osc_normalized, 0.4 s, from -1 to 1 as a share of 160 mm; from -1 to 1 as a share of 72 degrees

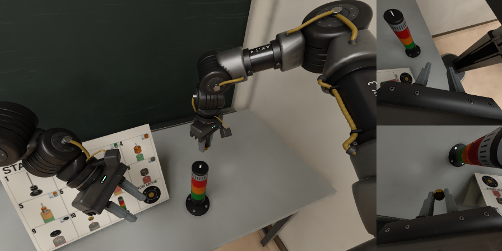R 525 -207 188, 1 0 -100, -48 88 0, 25. L 348 39 241, -32 -56 -77, -87 50 0, 40. Base. Head -17 41. Camera 130 -25 659, 72 -22 -66, -29 -96 0

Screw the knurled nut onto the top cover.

[-0.170, 0.093, 0.318, 0.001, -0.003, 0.217, 0.66, 0.000, 0.000, 0.000, 0.000, 0.000, 0.000, 0.28, 0.000, 0.000, 0.000, 0.000, 0.000]
